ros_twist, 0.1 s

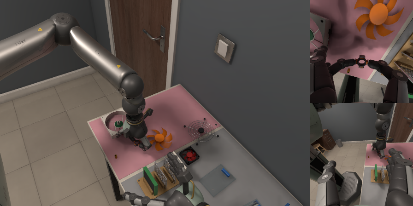R 435 -152 277, -18 93 -33, 98 17 -7, 126, tips 0 -75 145, 23 74 147, 0 74 147, -23 74 147. L 517 98 53, 1 0 -100, 30 -95 0, 28, tips 0 24 128, 23 -86 141, 0 -21 130, -23 -87 141. Camera 285 -385 846, 37 58 -72, 85 -52 2

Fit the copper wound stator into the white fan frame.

right_twist: {linear: {x: 0.000, y: 0.000, z: 0.000}, angular: {x: 0.00, y: 0.00, z: 0.00}}
right_gripper: {position: 0.126}
right_thumb: {thumb_x: 0.000, thumb_y: 0.000, thumb_z: 0.000}
right_index: {index_x: 0.000, index_y: 0.000, index_z: 0.000}
right_middle: {middle_x: 0.000, middle_y: 0.000, middle_z: 0.000}
right_ring: {ring_x: 0.000, ring_y: 0.000, ring_z: 0.000}
left_twist: {linear: {x: -0.010, y: 0.223, z: 0.003}, angular: {x: -0.01, y: -0.01, z: -0.37}}
left_gripper: {position: 0.013}
left_thumb: {thumb_x: 0.000, thumb_y: 0.000, thumb_z: 0.000}
left_index: {index_x: 0.000, index_y: 0.000, index_z: 0.000}
left_middle: {middle_x: 0.000, middle_y: 0.000, middle_z: 0.000}
left_ring: {ring_x: 0.000, ring_y: 0.000, ring_z: 0.000}
